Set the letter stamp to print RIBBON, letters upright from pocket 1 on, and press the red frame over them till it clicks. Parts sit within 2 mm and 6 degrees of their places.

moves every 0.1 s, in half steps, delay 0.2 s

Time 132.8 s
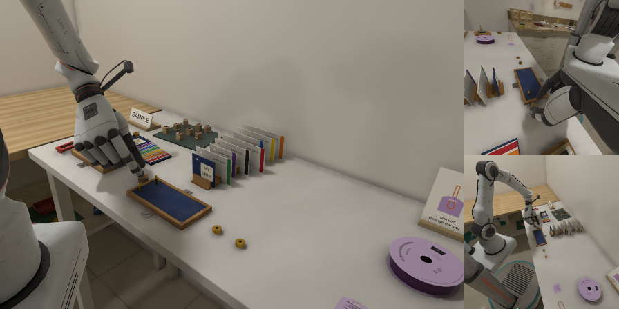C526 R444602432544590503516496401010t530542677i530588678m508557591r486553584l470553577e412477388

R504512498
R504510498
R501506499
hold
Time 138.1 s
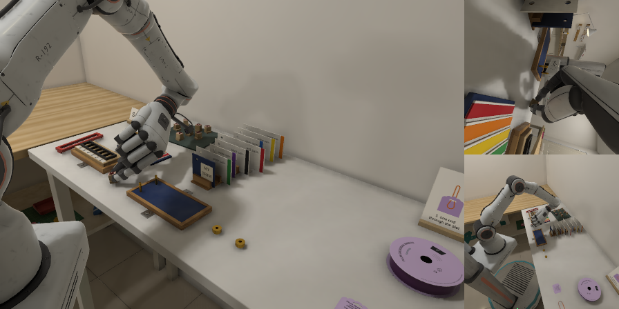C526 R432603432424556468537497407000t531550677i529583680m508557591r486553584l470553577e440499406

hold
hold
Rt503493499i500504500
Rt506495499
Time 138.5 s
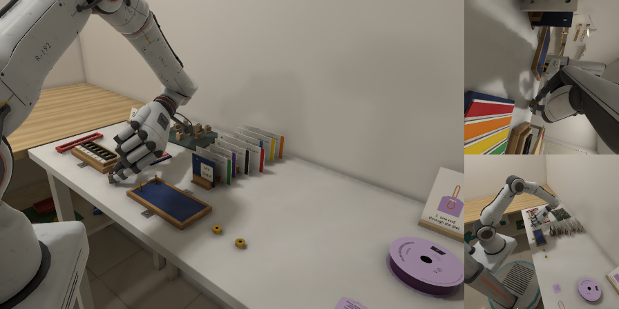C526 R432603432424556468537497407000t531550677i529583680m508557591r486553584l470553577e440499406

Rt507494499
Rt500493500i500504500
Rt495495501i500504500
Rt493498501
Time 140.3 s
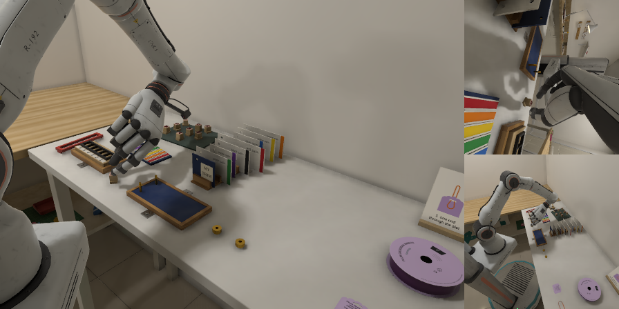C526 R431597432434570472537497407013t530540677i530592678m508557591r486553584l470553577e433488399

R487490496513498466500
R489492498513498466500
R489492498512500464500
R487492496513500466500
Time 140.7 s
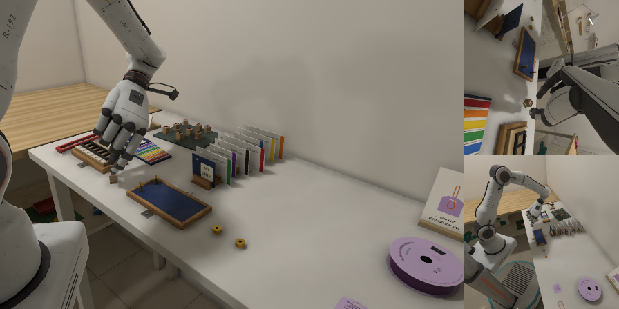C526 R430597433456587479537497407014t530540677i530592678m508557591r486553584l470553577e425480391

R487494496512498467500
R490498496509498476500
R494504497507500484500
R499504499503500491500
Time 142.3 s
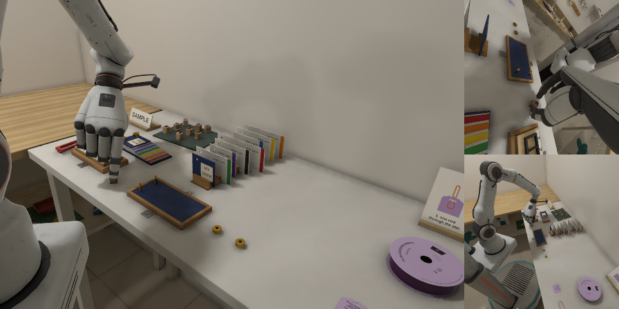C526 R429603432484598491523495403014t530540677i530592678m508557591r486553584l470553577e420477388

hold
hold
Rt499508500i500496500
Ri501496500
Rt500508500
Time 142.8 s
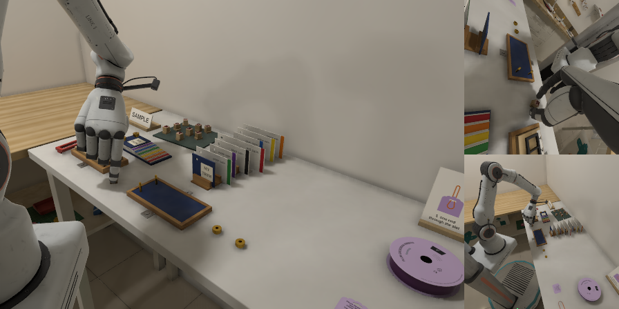C526 R429603432484598491523495403013t530540677i530592678m508557591r486553584l470553577e420477388

Ri500496500
Rt500502500
Ri500496500
Ri500496500
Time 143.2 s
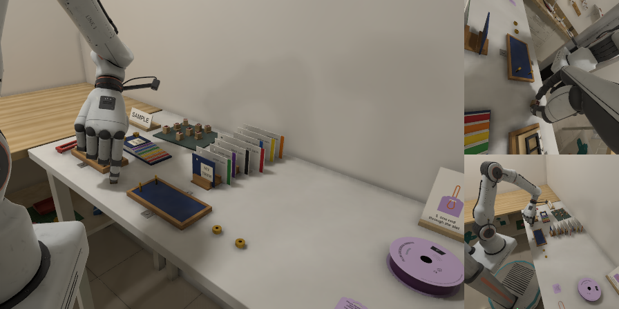C526 R429603432484598491523495403002t529549677i531587678m508557591r486553584l470553577e420477388

hold
Ri499496500
Rt500502499
Rt501503499
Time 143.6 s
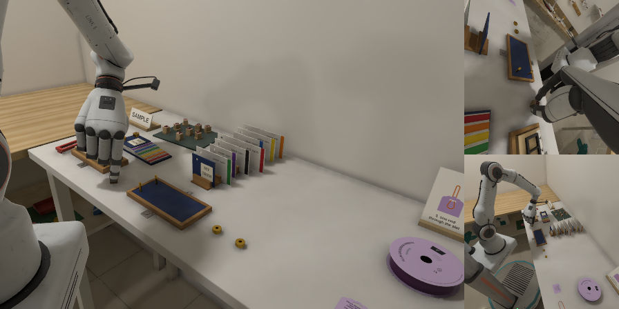C526 R429603432484598491523495403001t529548677i531583679m508557591r486553584l470553577e420477388

Rt502504499i499496500
R501496499t502505499
R501474499i500496500
R500454500500498500500
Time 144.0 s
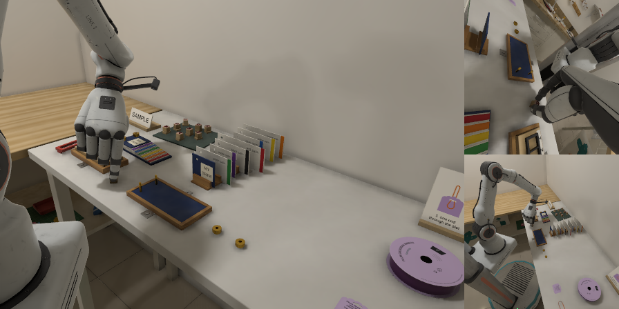C526 R429603432484598491523495403000t530549677i529583680m508557591r486553584l470553577e420477388

R496456504499486501500
R495472509496472502500
R495486511493464502500
R495492514493462502500
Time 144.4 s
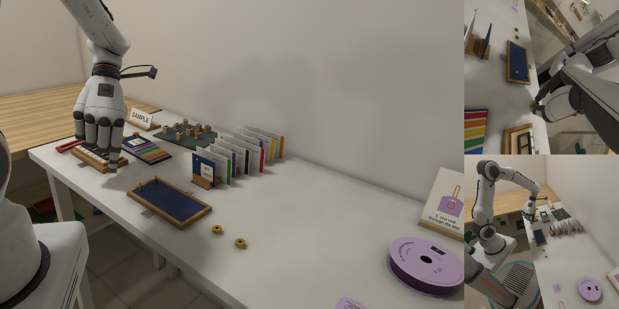C526 R429595432484598490530495405000t530549677i530583680m508557591r486553584l470553577e419474385

R495496514494462500500
R493494513494464500500
R493494513494464500500
R493494513496462499500
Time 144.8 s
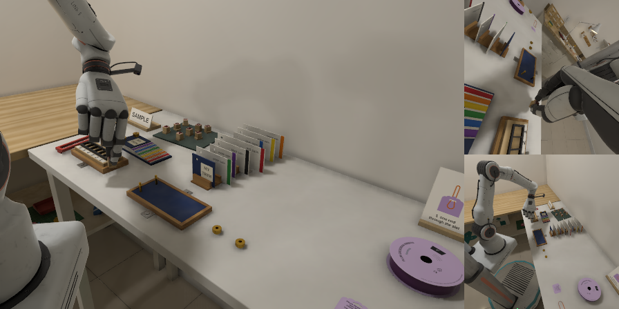C526 R427593436487597480558491419000t530549677i530583680m508557591r486553584l470553577e415476387

R493494510496462499500
R493494510496464499500
R495494511496464499500
R493494513496462499500
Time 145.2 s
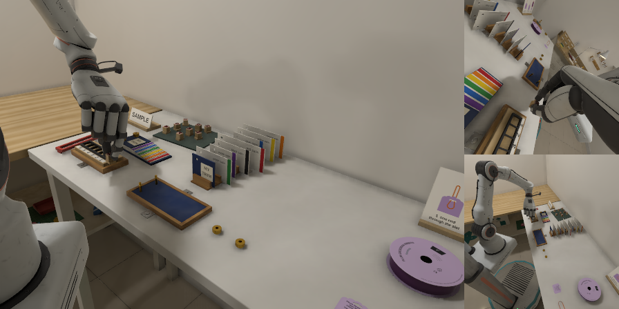C526 R426592438493596474576488436000t530549677i530583680m508557591r486553584l470553577e411476387

R492494512496462499500
R493494510494464497500
R493494510496464496500
R493492510497462497500
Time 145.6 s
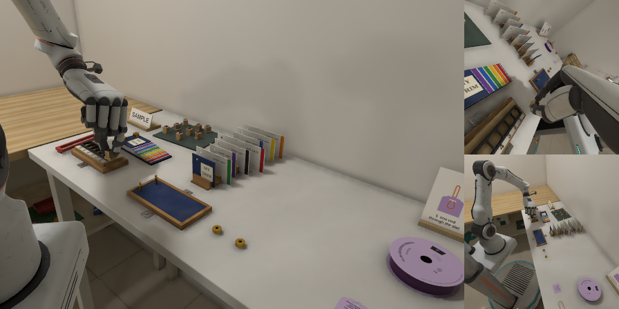C526 R425591441504595469592485464000t530549677i530583680m508557591r486553584l470553577e407475385

R493492510497462497500
R492494509497464497500
R492494509497464497500
R492492509498464496500
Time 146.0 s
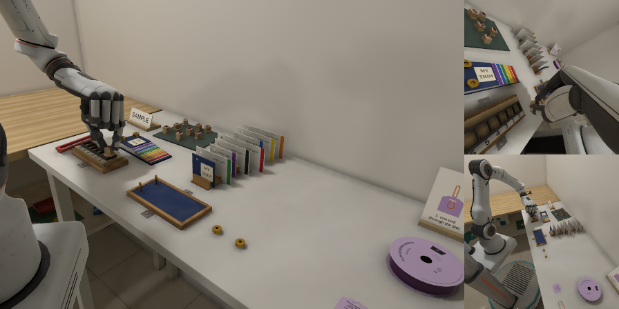C526 R424590443513594468598482488000t530549677i530583680m508557591r486553584l470553577e404474382

R493494510497462494500
R493494510497462494500
R493494507498464496500
R495492506498464496500
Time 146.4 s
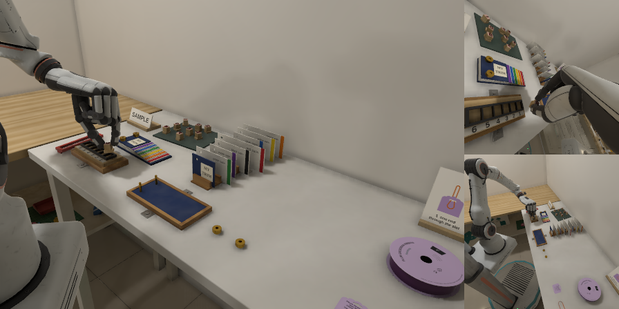C526 R423589446525592471596479517000t530549677i530583680m508557591r486553584l470553577e402472378

R493492507498462496500
R493494507500464497500
R493494507501464496500
R495494506500462494500
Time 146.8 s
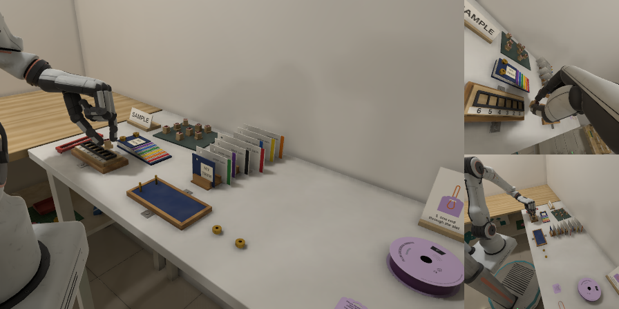C526 R422588448535591478587477543000t530549677i530583680m508557591r486553584l470553577e402469372

R495494506500462494500
R495494506501462496500
R495494506501464496500
R496496504500466497500
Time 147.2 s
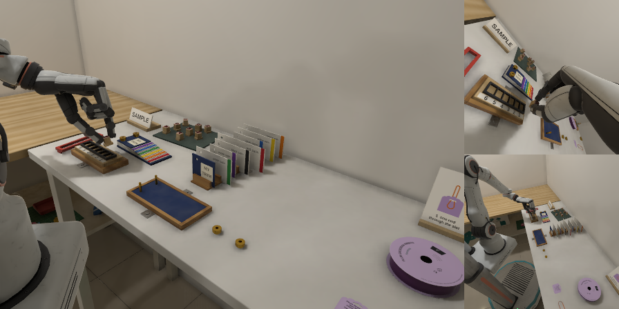C526 R421586451545589491568473568000t531549677i530583680m508557591r486553584l470553577e404465363

R497512503501476499500
R500528500501486499500
R500524500
hold
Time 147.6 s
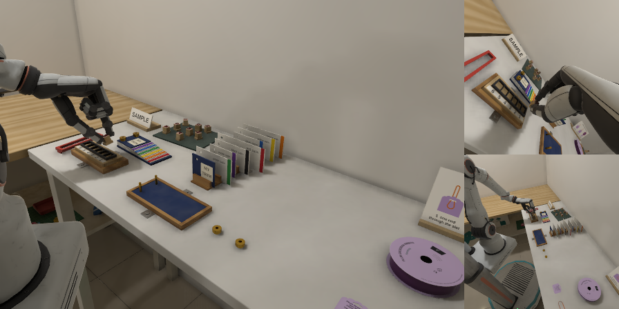C526 R420589452548588499553472580000t530549677i530583680m508557591r486553584l470553577e405464360

hold
hold
hold
hold
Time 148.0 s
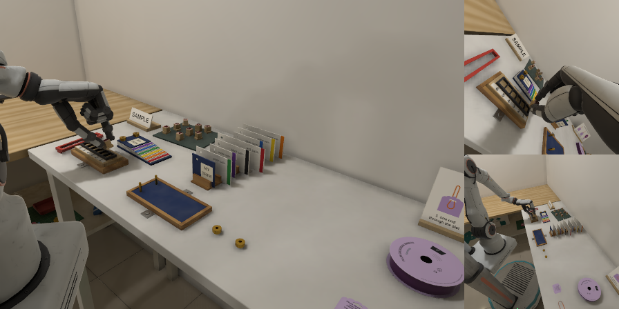C526 R420590452548588500553471580000t530549677i530583680m508557591r486553584l470553577e405464361

R503498500
R504498501
hold
hold
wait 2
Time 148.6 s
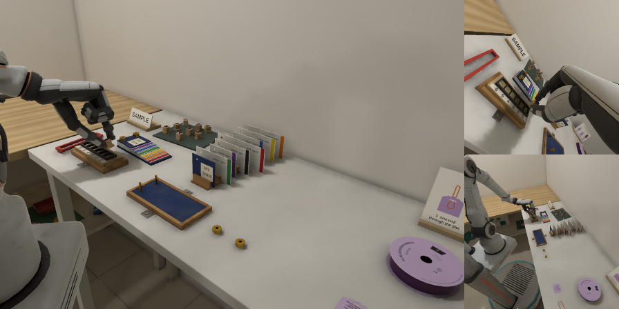C526 R420590453548588500553471580000t530549677i530583680m508557591r486553584l470553577e405464361

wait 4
R501512493
R501524490500500503500
R501520493
R503510497
R501504499
R500502497
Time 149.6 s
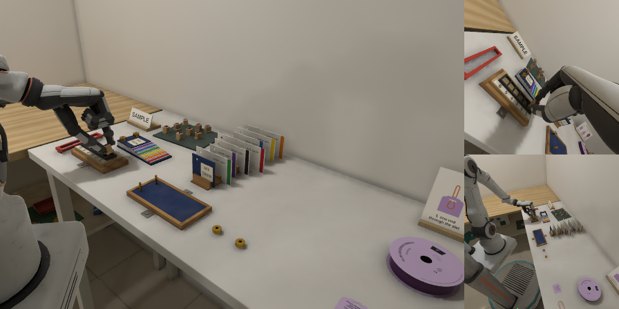C526 R420594452547588500553472580000t530549677i530583680m508557591r486553584l470553577e404465362

R496502499
R494500497
R494500497500500503500
R497500497499500507500
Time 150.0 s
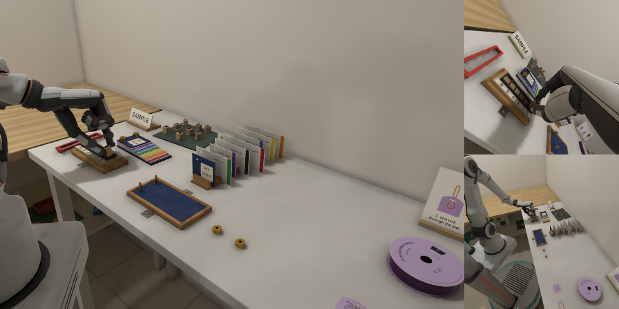C526 R420594451547588500553472580000t530549677i530583680m508557591r486553584l470553577e404465363

R504502498499500516500
R513502498498500526500
R517504499498500528500
R520504499498500528500
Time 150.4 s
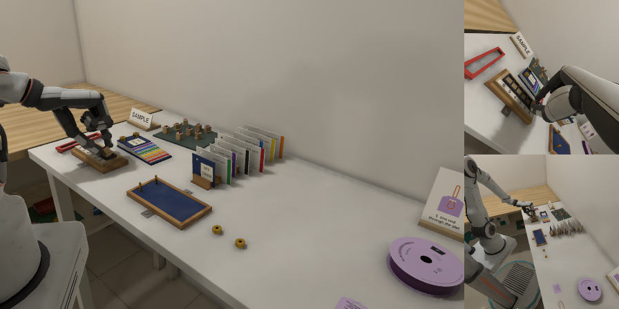C526 R419595451540592499555477580000t531549677i530583680m508557591r486553584l470553577e407464359

R517506499498500523500
R513502501499500516500t497500500
R507500498500500508500t497499500
Rt498499500
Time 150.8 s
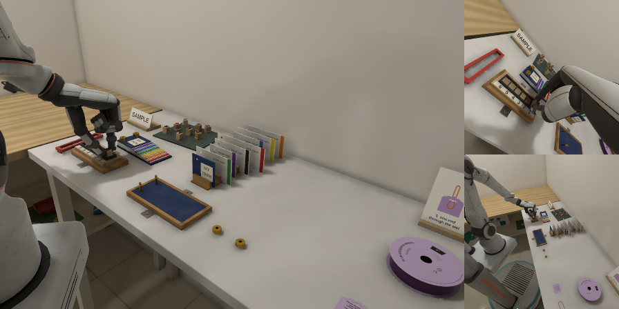C526 R422597451522598497558489581000t531549677i530583680m508557591r486553584l470553577e412462354

R501500499t501501500
Rt502504499i500496499
Rt501502499i500501500
Rt503494499i500504500
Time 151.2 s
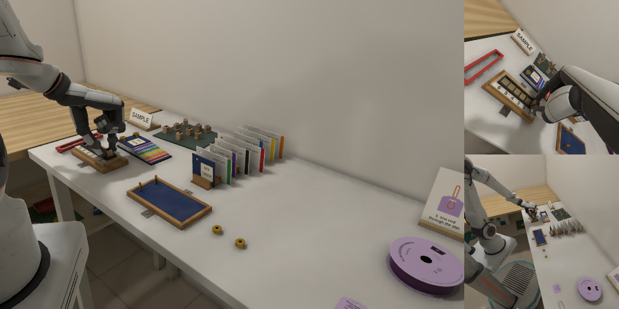C526 R422597451519598498559490581001t529547678i530581680m508557591r486553584l470553577e412462354

Rt504495499i499504500
Rt504493499i499504500
Rt499496500i500504500
Rt497499501i500504500
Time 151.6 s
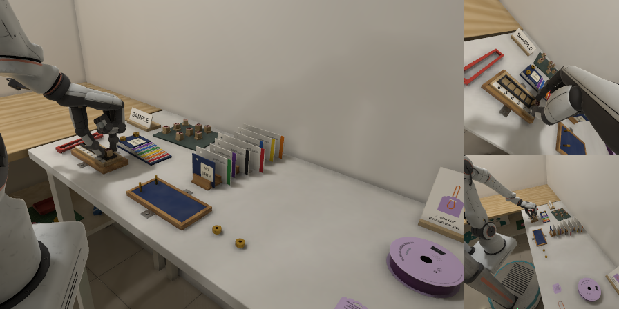C526 R422597451520598498558490581007t533543677i530585680m508557591r486553584l470553577e412462354

Rt496501501i500504500
Ri500504500
Ri500504500
Ri500504500
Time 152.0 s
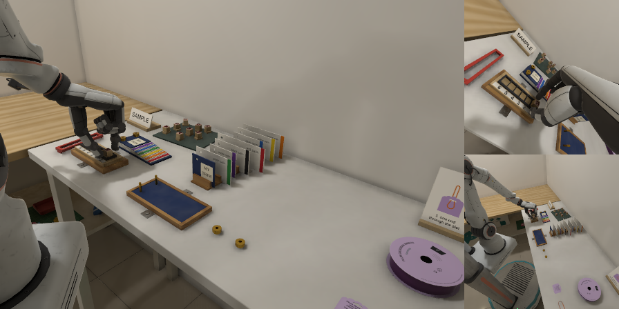C526 R422597451520598498558490581012t530541677i529589680m508557591r486553584l470553577e412462354

Rt500501500i500504500
Ri500502500
hold
Ri500499499
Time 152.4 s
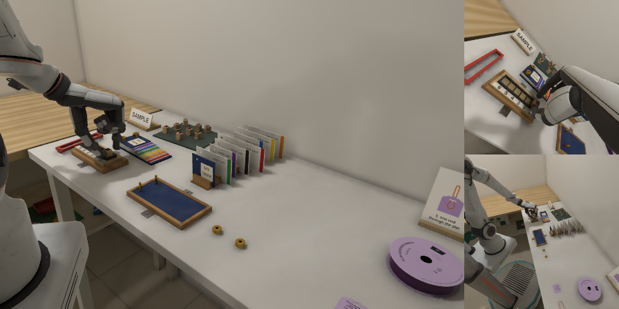C526 R422597451520598498558490581013t530541677i530594680m508557591r486553584l470553577e412462354

R501484501
R504460504500502500500i500499499
R515452519507506504500i500498499
R528460543519512509500i500497499
R536470553527514512500
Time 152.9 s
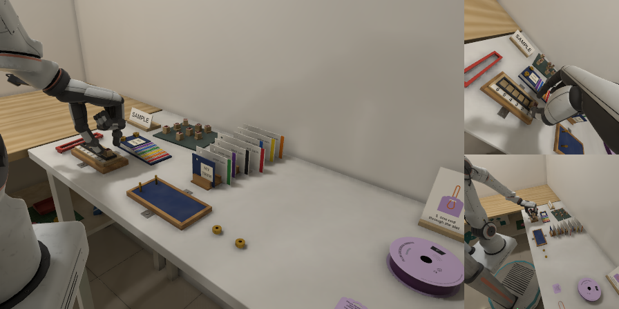C526 R423591452519598498559490580012t530542677i530594679m508557591r486553584l470553577e413461350

R534476551533514512500i500499500
R530484544537512510500
R528490543538510509500
R531492546536512509500
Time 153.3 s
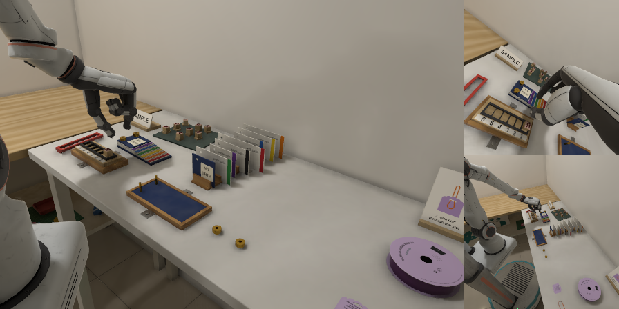C526 R429585464511598517568480570011t530542677i530591678m508557591r486553584l470553577e414461350

R534496551536514509500
R537498562533516509500
R543500574527520509500
R547500585517524508500
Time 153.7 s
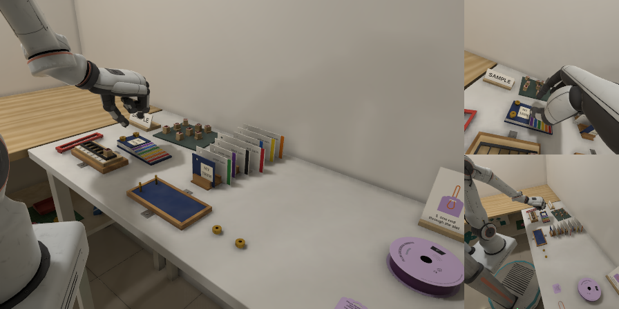C526 R435584475508592537575470559011t530542677i529591678m508557591r486553584l470553577e415462355

R551500595509528508500
R548500589496528507500
R544502579486524506500
R538502571478522506500
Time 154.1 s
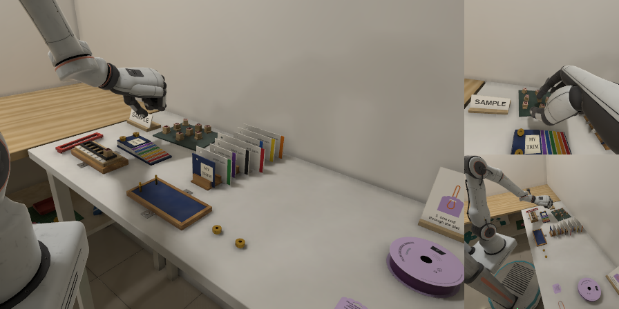C526 R447584496509588547587470539011t530542677i529591678m508557591r486553584l470553577e416469375

R533506564473520508500
R529510560471518508500
R527514556469518507500
R524516550472516507500
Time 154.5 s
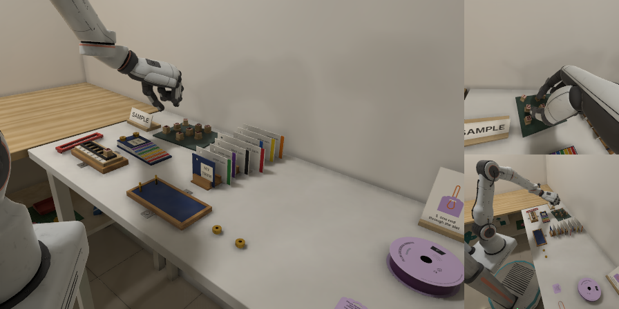C526 R455585510509595529594482529011t530542677i529591678m508557591r486553584l470553577e418479391

R524518545478514506500
R524518542480512506500
R520520538485512505500
R515526528493508502500
